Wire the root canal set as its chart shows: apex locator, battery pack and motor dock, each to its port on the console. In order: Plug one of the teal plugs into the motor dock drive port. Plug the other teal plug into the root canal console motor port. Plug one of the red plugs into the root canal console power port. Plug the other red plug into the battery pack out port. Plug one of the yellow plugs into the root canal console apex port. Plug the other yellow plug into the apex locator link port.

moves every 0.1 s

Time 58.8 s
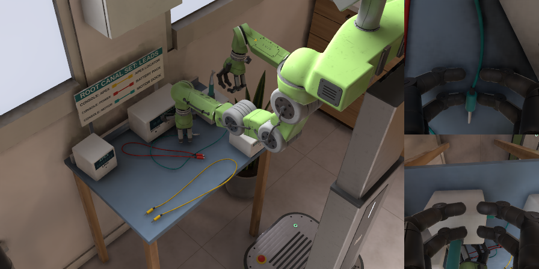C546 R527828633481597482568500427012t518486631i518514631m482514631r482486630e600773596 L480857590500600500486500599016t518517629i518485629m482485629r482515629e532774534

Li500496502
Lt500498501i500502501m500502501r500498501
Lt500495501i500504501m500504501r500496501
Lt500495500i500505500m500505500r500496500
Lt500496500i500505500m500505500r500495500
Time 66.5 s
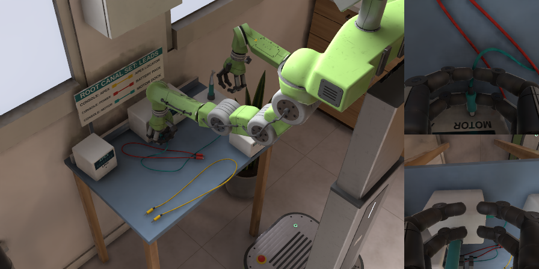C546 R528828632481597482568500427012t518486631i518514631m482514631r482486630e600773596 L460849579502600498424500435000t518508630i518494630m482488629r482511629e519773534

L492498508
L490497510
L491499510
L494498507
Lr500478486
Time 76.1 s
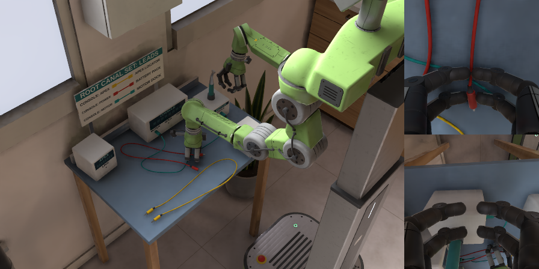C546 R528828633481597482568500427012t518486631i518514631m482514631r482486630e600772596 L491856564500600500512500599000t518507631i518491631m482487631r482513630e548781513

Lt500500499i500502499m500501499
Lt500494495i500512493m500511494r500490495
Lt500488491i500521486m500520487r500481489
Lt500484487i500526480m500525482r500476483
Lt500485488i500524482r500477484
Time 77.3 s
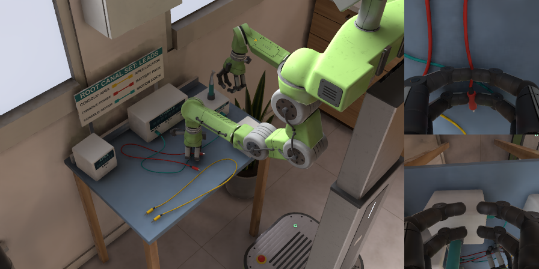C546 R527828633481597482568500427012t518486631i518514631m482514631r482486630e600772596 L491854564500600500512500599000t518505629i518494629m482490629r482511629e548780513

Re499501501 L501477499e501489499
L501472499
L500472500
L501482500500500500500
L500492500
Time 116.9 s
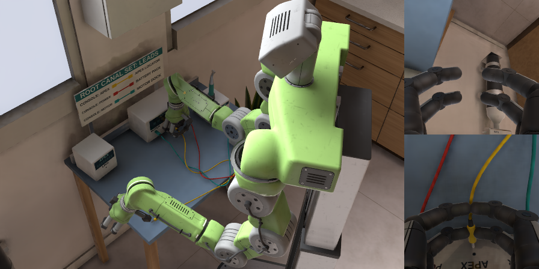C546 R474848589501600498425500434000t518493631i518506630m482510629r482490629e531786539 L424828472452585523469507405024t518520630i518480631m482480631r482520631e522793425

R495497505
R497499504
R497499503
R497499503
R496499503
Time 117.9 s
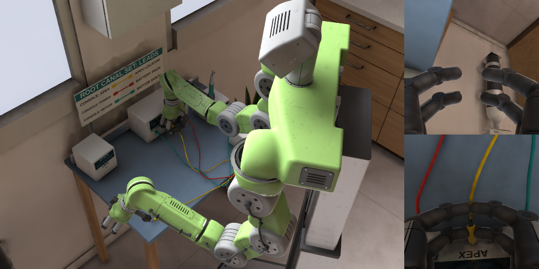C546 R471848592502600497425500434000t518493631i518506630m482509629r482490629e527784543 L424828472452585523469507405024t518520630i518480631m482480631r482520631e522793425

hold
R499499502
R496499504501499500500
R493499507502498501500
R491499509
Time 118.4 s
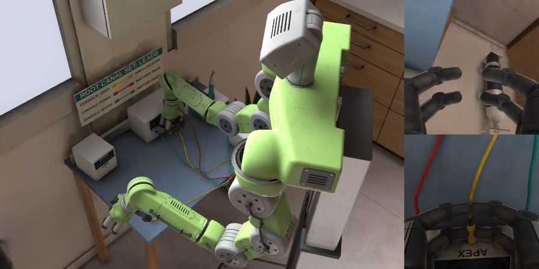C546 R470848593502600498426500433000t518493631i518506630m482509629r482489629e526784543 L425828471452585523469508405024t518520630i518480631m482480631r482520631e522793425

R491498510
R494499507501499500500
hold
hold
R498499503 L491497487500496502500
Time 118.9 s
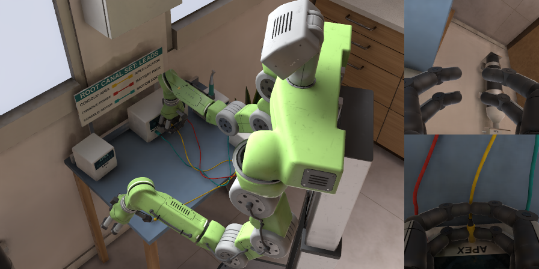C546 R470848594501600499426500433000t518493631i518506630m482509629r482489629e526784544 L425828471452585523469508405024t518520630i518480631m482480631r482520631e522793425

R501499500 L483494472501492504500
R501499500 L476491460501489506500
R501499500i500475481r500524484 L473490453501487507500
R500499500t501510491i500483487m500485490r500517489 L473488450502487508500
Rt501497497i500500496m500499498r500503497 L475489453503488508500
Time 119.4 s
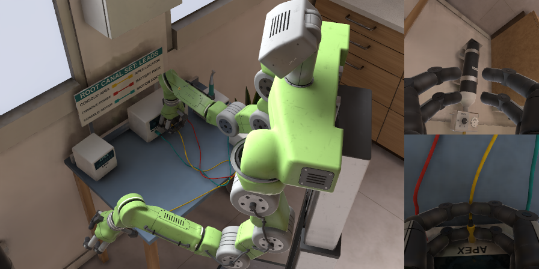C546 R470848593501600499426500433000t518492631i518506630m482509629r482489629e527784543 L411823449439578514488508401024t518520630i518480631m482480631r482520631e522794424

Rt500488500i500513500m500509501r500492501 L480491463502490506500
R500499501t500487501i500515500m500511501r500490501 L485494474501492505500
R502497499i500515501m500511502r500490501 L492496486
R504493496t500497500i500506501m500505501r500495501
R505487495i500501501r500499501
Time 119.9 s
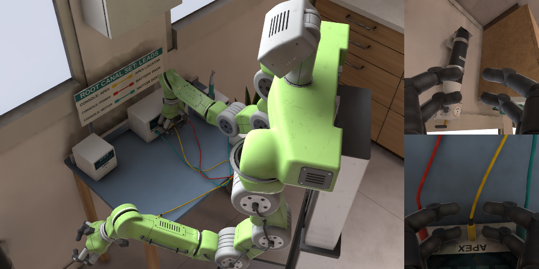C546 R470846593501600499426500432026t518479631i518521630m482521630r482479631e527784542 L405821439434574510496509401024t518520630i518480631m482480631r482520631e521794423

R504481495500498501500t500499499i500500501m500501500r500499500
R502471493502492506500t500494500i500505500m500505500r500495500
R498463487504484512500t500495500
R490466469507477516500m500504500
R482474451509473517500
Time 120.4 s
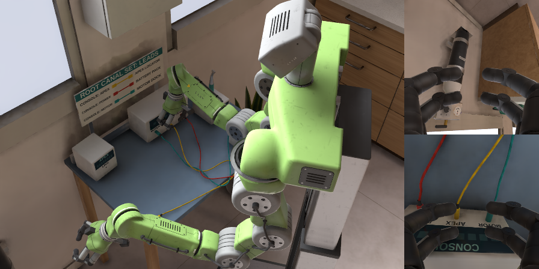C546 R468831584483598505446495416035t518474630i518526631m482525631r482474631e535785535 L406821439434574510496509401024t518520630i518480631m482480631r482520631e521794423

R477485438511472517500
R475492433511474516500
R477498431511476512500
R481500430511477509500
R487500428510477504500
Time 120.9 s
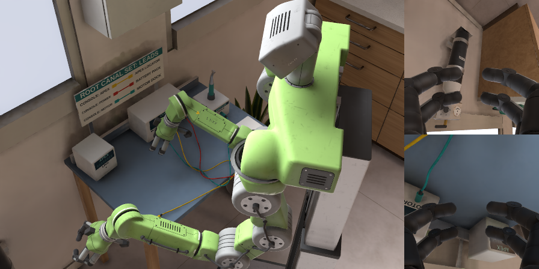C546 R456828550460591511487507401036t518474630i518526631m482526631r482474631e550791519 L406821439434574510496509401024t518520630i518480631m482480631r482520631e521794423

R494500427509477499500
R502500428508477494500
R508501428506477490500
R513502429504476485500
R516504432502476483500
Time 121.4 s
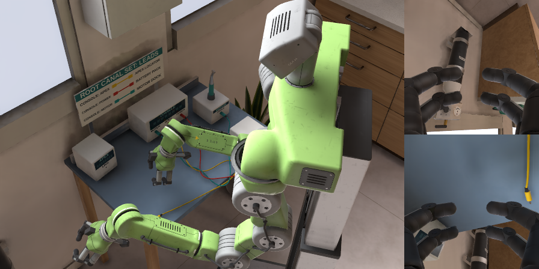C546 R459828514471595508529517406036t518474630i518526631m482526631r482474631e552789517 L406821439434574510496509401024t518520630i518480631m482480631r482520631e521794423

R515510442500477483500
R512515454499479484500
R508521467498481486500
R506526477498483487500
R504529487498486489500
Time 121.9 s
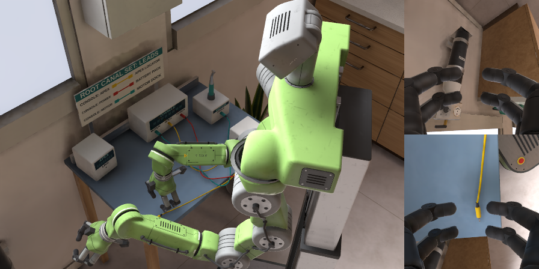C546 R464839495495600502562505422036t518474630i518526631m482526631r482474631e542787514 L406821439434574510496509401024t518520630i518480631m482480631r482520631e521794423

R502527495498489492500
R501517499498494496500
R501506500
hold
hold
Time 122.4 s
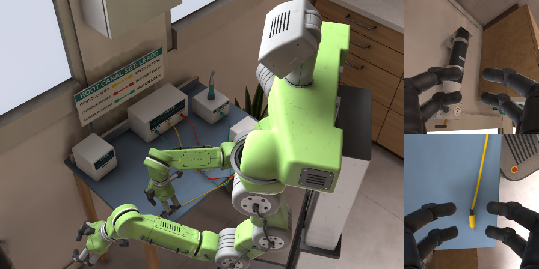C546 R464845494500600500568500426036t518474630i518526631m482526631r482474631e539788513 L406821439434574510496509401024t518520630i518480631m482480631r482520631e521794423

hold
hold
R500500501
hold
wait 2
R497511497t500507500i500495500m500495500r500505500
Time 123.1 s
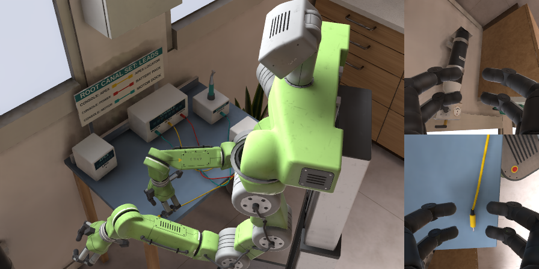C546 R464845494500600500568500426036t518474630i518526631m482526631r482474631e539788513 L406821439434574510496509401024t518520630i518480631m482480631r482520631e521794423

R495521495
R496524496i500495500m500495500r500505500
R498520498i500495500m500495500r500505500
R500516499i500496500r500504500
R501511500t500501500
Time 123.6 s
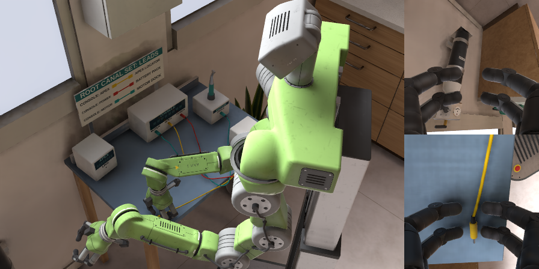C546 R462855493501600500568500426021t518481630i518519631m482519631r482481631e537790512 L405821439434574510496509401024t518520630i518480631m482480631r482520631e521794423

R501506500t500499500i500497499m500497499r500503499
Rt500503498i500492497m500492497r500508497
Rt500505497i500489495m500489495r500511495
Rt500507497i500489495m500489495r500512495
Rt500511495i500484491m500484491r500516491
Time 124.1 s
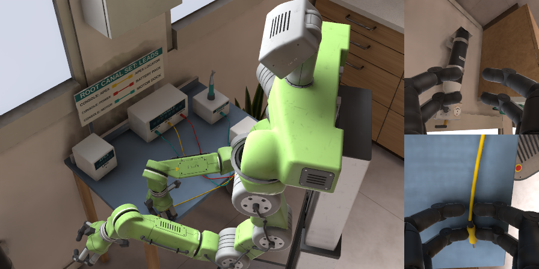C546 R462857493500600500568500426006t518486627i518508626m482511627r482489628e537791512 L406821439434574510496509401024t518520630i518480631m482480631r482520631e521794423

Rt500513493i500482489m500480487r500521487
Rt500511495i500484491m500479487r500522487
Rt500511496m500478487r500522487
Rt500511494i500484490m500477486r500523486
Rt500512493i500482488m500476485r500524485
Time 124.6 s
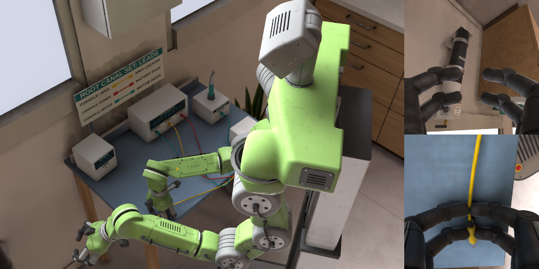C546 R462857493500600500568500426000t518492628i518505627m482510628r482490628e537791512 L406821439434574510496509401024t518520630i518480631m482480631r482520631e521794423

Rt500513492r500525484
Ri500481487m500476484
Rm500475484
Rt500512492i500481487m500475483r500526483
R502496500
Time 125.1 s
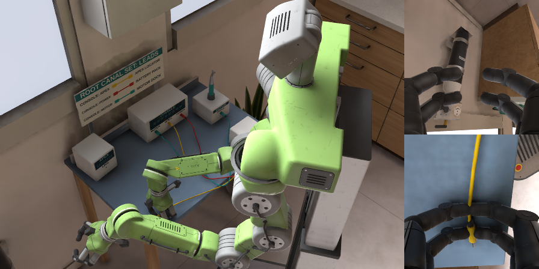C546 R462857493500600500568500426000t518494628i518504627m482509629r482490629e537791512 L406821439434574510496509401024t518520630i518480631m482480631r482520631e521794423

R502492500i500481486m500475483
R500484500t500512492i500481486m500474482
R500478500r500526482
R501473500i500480485
R501472501t500513491r500527481
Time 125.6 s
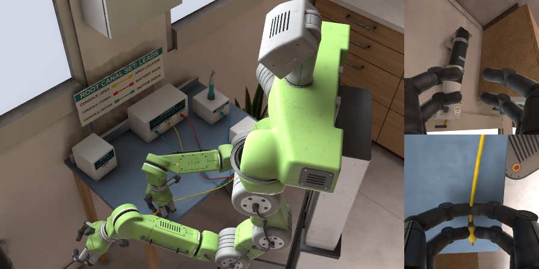C546 R462848493500600500568500426000t519494628i518504628m482510630r482490630e537789512 L406821439434574510496509401024t518520630i518480631m482480631r482520631e521794423

R501480501
R501491500
hold
Rm500473481
hold
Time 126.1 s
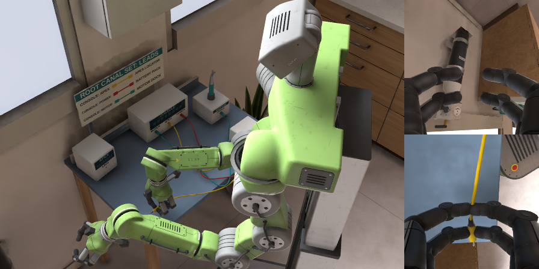C546 R462843493500600500568500426000t519494628i518504628m482510630r482490630e537787512 L406821439434574510496509401024t518520630i518480631m482480631r482520631e521794423

hold
hold
hold
hold
hold
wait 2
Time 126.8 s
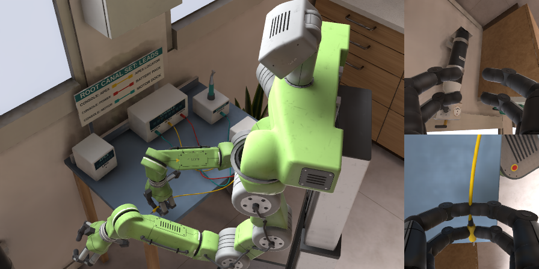C546 R462843493500600500568500426000t519494628i518504628m482510631r482490630e537787512 L406821439434574510496509401024t518520630i518480631m482480631r482520631e521794423

hold
R500497500500501501500
R499483501498507508500
R497469502496513515500
R490466504494519522500
R479472505492522525500
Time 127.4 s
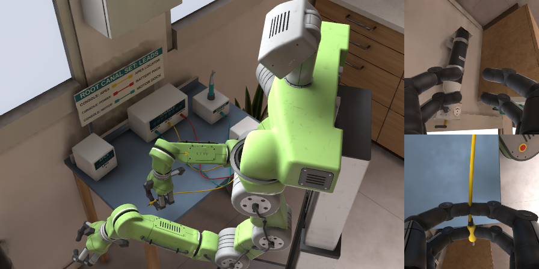C546 R459834493481598497554507416000t519494628i518504628m482510631r482490630e544789514 L406821439434574510496509401024t518520630i518480631m482480631r482520631e521794423

R469482506489523526500
R461490508486522526500
R455497512483523524500
R452499518481524520500
R454500530481526509500
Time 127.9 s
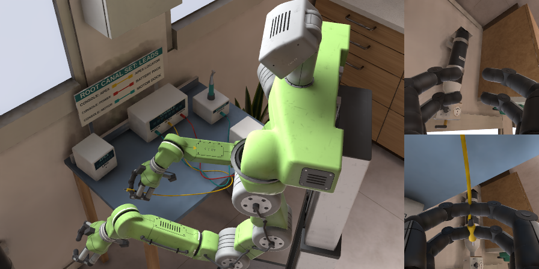C546 R438828498441580490513498401000t519494628i518504628m482510631r482490630e549795516 L405821439434574510496509401024t518520630i518480631m482480631r482520631e521794423

R458499540482527497500
R466499546485526486500
R475500547489523478500
R482504543493522473500
R486509537495521473500
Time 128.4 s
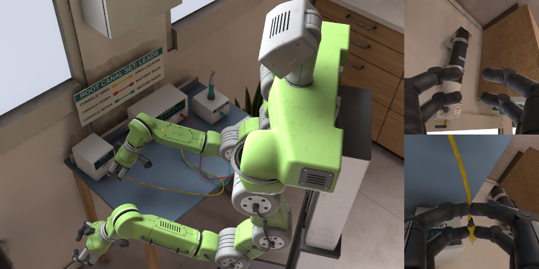C546 R422830520460591494466479408000t519493629i518504628m482509631r482490631e522788519 L406821439434574510496509401024t518520630i518480631m482480631r482520631e521794423

R490516528498519476500
R493520520500516480500
R496524512501513484500t500514490
R498525507501511487500
R500526503501509489500
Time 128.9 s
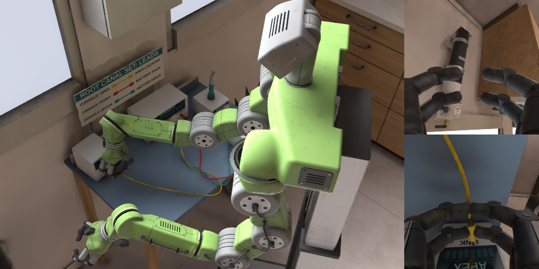C546 R419841530492600498437494422000t519493629i518504628m482509631r482490631e501777523 L406821439434574510496509401024t518520630i518480631m482480631r482520631e521794423

R500523501501507492500m500473480
R501514500501504496500
hold
hold
hold
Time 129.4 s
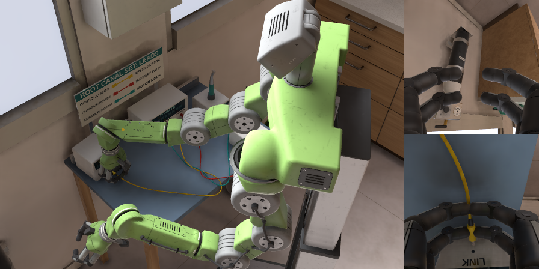C546 R419848530500600500432500427000t519493629i518504628m482509631r482490631e495773523 L406821439434574510496509401024t518520630i518480631m482480631r482520631e521794423

hold
hold
hold
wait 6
Ri500479484
hold
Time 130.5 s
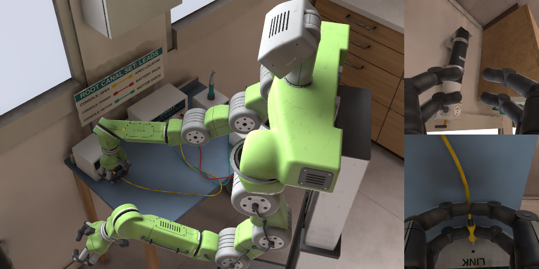C546 R419848530500600500432500427000t519493629i518504628m482509631r482490631e495773523 L406821439434574510496509401024t518520630i518480631m482480631r482520631e521794423

hold
hold
hold
Rr500528480
hold
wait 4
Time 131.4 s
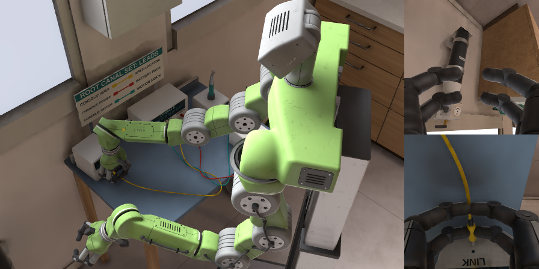C546 R419848530500600500432500427000t519494629i518504628m482510631r482490631e495773523 L406821439434574510496509401024t518520630i518480631m482480631r482520631e521794423

hold
hold
hold
hold
hold
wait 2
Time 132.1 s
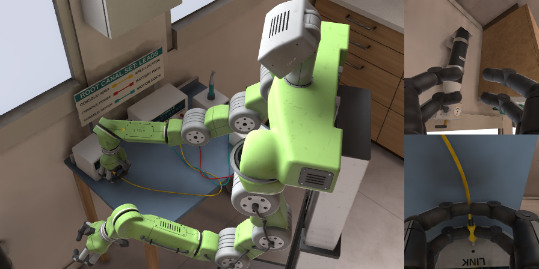C546 R419848530500600500432500427000t519494629i518504628m482510631r482490631e495773523 L406821439434574510496509401024t518520630i518480631m482480631r482520631e521794423

hold
hold
hold
hold
hold
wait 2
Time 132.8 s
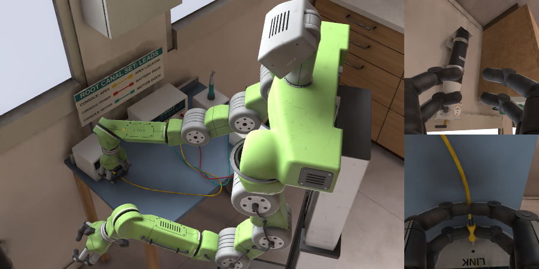C546 R419848530500600500432500427000t519494629i518504628m482510631r482490631e495773523 L406821439434574510496509401024t518520630i518480631m482480631r482520631e521794423

hold
hold
hold
hold
hold
hold
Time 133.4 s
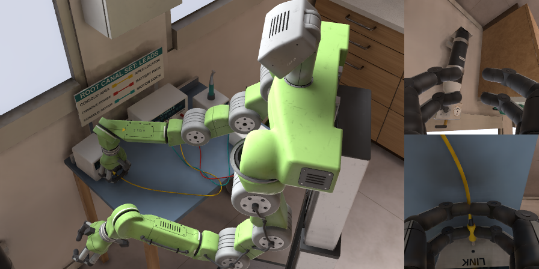C546 R419848530500600500432500427000t519493629i518504628m482510631r482490631e495773523 L406821439434574510496509401024t518520630i518480631m482480631r482520631e521794423

hold
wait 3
R499500502500501500500
R497500504
R496499505500501500500
R496499505
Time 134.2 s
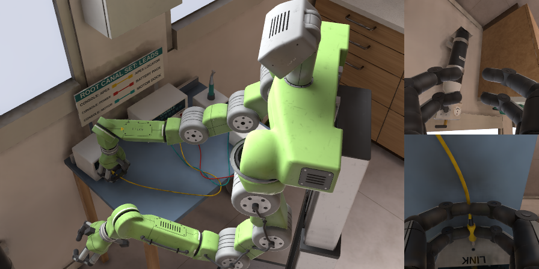C546 R417848532500600500431500427000t519493629i518504628m482510631r482490631e493772524 L406821439434574510496509401024t518520630i518480631m482480631r482520631e521794423

R497499504
R498499504
R496498504
R495498505
hold
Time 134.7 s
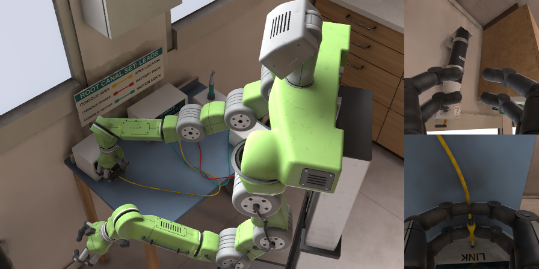C546 R416848532501600500431500428000t519493629i518504628m482509631r482490631e491770524 L406820439434574510496510401024t518520630i518480631m482480631r482520631e521794423

hold
hold
R500498502
R505498498
R508498495
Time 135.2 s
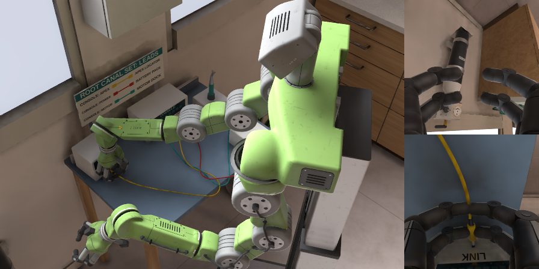C546 R416848533500600500431500428000t519493629i518504628m482510631r482490631e492771524 L405821439434574510496509401024t518520630i518480631m482480631r482520631e521794423

R511499493
R508499494
hold
hold
hold
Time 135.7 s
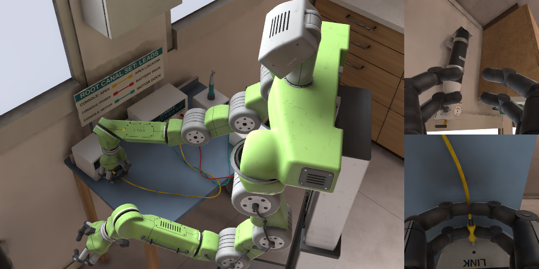C546 R419848530500600500431500428000t519493629i518504628m482510631r482490631e495773523 L406821439434574510496509401024t518520630i518480631m482480631r482520631e521794423

hold
hold
R502499501
R500499502501500501500
R497499504502500503500
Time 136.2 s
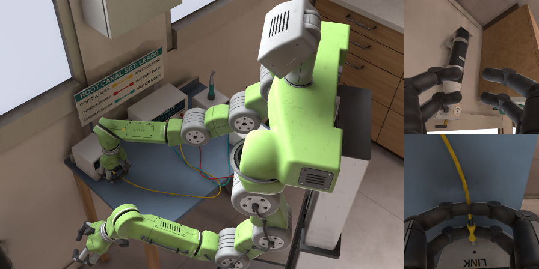C546 R418848531500600500431500428000t519494629i518504628m482510631r482490631e495773523 L406821439434574510496509401024t518520630i518480631m482480631r482520631e521794423

R496499505502500502500
R496499505
R496499504
R497499504
R497499504
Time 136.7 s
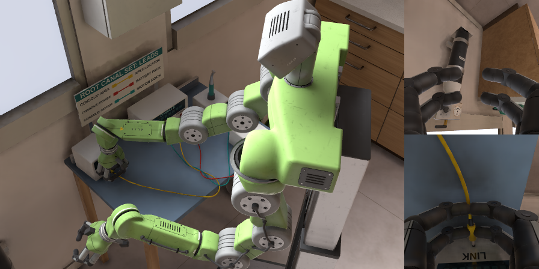C546 R416848533498600502431500428000t519494629i518504628m482510631r482490631e493772524 L406821439434574510496509401024t518520630i518480631m482480631r482520631e521794423

R497498504
R498499504
hold
R499499502
hold
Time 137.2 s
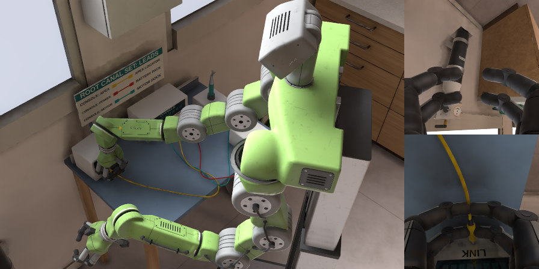C546 R415848534498600502431500427000t519494629i518504628m482509631r482490631e492770524 L406821439434574510496509401024t518520630i518480631m482480631r482520631e521794423

hold
hold
hold
R499499503
R497499505500499500500
